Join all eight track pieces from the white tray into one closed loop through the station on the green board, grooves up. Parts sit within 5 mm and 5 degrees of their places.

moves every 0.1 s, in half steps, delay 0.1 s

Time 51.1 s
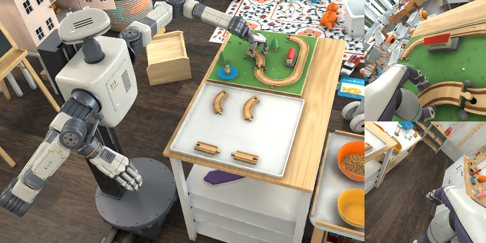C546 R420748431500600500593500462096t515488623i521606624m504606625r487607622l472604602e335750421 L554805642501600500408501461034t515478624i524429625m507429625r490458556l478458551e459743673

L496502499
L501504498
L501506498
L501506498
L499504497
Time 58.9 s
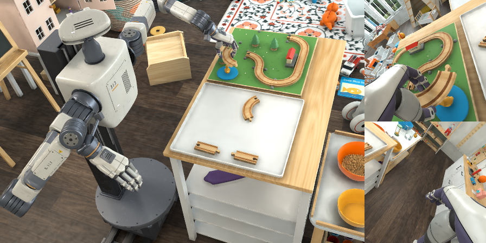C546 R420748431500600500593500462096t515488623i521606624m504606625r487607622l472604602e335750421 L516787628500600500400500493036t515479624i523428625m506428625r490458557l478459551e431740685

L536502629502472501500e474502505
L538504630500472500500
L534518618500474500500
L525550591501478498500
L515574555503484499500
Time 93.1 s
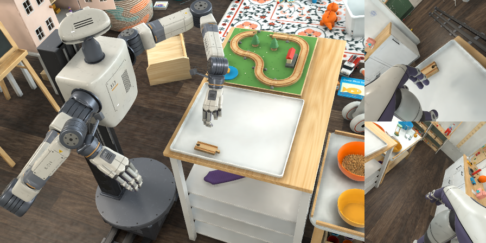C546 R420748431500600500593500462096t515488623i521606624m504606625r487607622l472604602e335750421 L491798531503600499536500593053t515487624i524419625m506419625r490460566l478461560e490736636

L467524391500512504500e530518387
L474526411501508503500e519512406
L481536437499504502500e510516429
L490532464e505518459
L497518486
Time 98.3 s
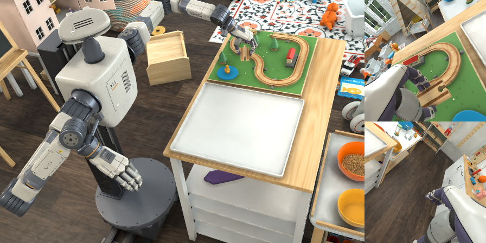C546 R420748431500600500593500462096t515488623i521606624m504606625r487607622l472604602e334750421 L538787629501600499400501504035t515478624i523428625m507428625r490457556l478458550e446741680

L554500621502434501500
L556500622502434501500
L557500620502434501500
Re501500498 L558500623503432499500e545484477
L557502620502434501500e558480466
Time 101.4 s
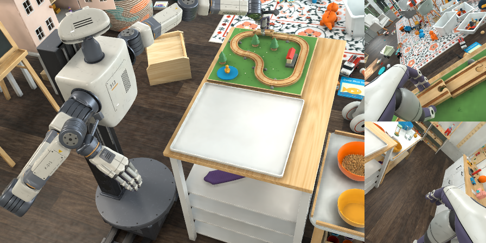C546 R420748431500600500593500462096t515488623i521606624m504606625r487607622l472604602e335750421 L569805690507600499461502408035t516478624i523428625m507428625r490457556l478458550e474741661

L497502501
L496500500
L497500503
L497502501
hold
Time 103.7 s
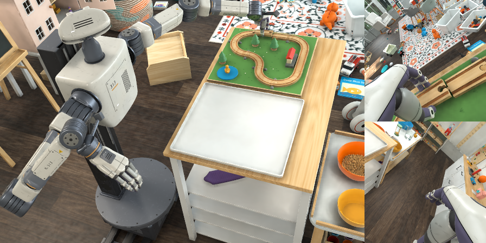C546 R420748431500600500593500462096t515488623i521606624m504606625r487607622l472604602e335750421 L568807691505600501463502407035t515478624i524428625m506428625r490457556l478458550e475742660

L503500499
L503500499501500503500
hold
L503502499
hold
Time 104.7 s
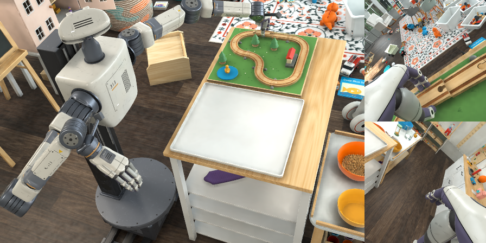C546 R420748431500600500593500462096t515488623i521606624m504606625r487607622l472604602e335750421 L569808691501600502463502407035t515478624i524428625m506428625r490457556l478458550e478742657

L500508500
hold
hold
hold
Lt501491499i499505499m500504499
L500498500t500501500i500501500m500501500
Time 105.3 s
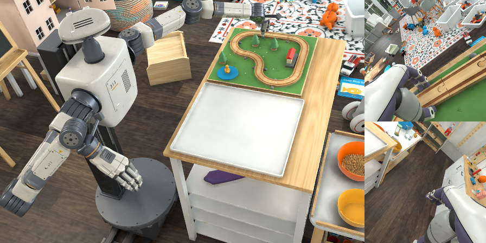C546 R420748431500600500593500462096t515488623i521606624m504606625r487607622l472604602e335750421 L569809691500600502463502407035t515478624i524428625m506428625r490457556l478458550e478743656

L500496500t500502500i500498500m500498500
L500490500t500503500i500495500m500495500
L498474499t500507500i500491500m500491500r500501502l500501501
L498456499m500493500r500503503l500501503
L496426499t500504500i500496500r500502506l501502506
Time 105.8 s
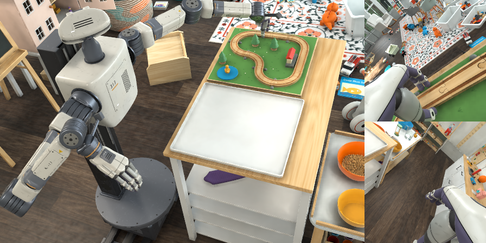C546 R420748431500600500593500462096t515488623i521606624m504606625r487607622l472604602e335750421 L569807691500600502463502407045t515483625i524423625m506423625r490457556l478459551e478742657

L493404497r500501504l500500504e483458517
L477390487l500500502
L458394475r500500502l500500502
L440410466
L438432466r500500502
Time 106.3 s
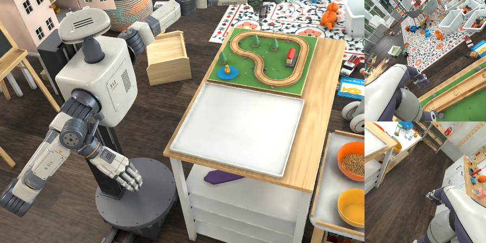C546 R420748431500600500593500462096t515488623i521606624m504606625r487607622l472604602e335750421 L564784688501600503463503407053t515487624i524419625m506419625r490460562l478460556e471734664

L455462477r500500502l501500502
Lr500500502
Lr500500502
Ll500501501
hold
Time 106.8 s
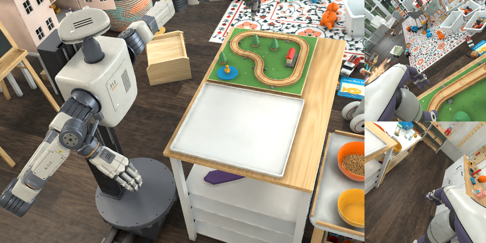C546 R420748431500600500593500462096t515488623i521606624m504606625r487607622l472604602e335750421 L556774684501600503463503407053t515487624i524419625m506419625r490460565l479460559e463734670

hold
hold
L501500498
hold
hold
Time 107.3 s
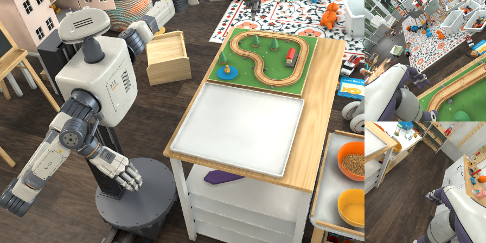C546 R420748431500600500593500462096t515488623i521606624m504606625r487607622l472604602e335750421 L556775684500600502463502407053t515487624i524419625m506419625r490460566l478461560e463733670

hold
hold
hold
hold
hold
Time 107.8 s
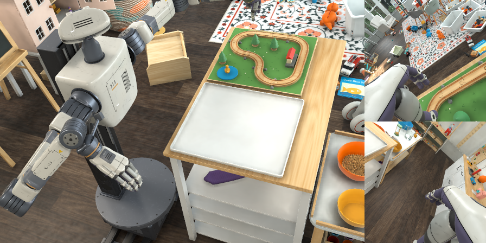C546 R420748431500600500593500462096t515488623i521606624m504606625r487607622l472604602e335750421 L556775684500600502463502407053t515487624i524419625m506419625r490460566l478461560e463733670

hold
hold
hold
hold
hold
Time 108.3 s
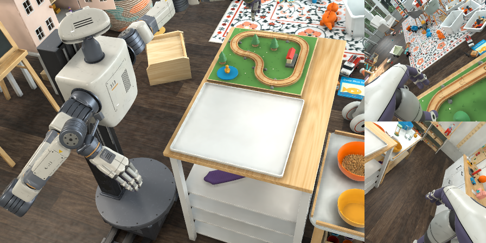C546 R420748431500600500593500462096t515488623i521606624m504606625r487607622l472604602e335750421 L556775684500600502463502407053t515487624i524419625m506419625r490460566l478461560e463733670

done
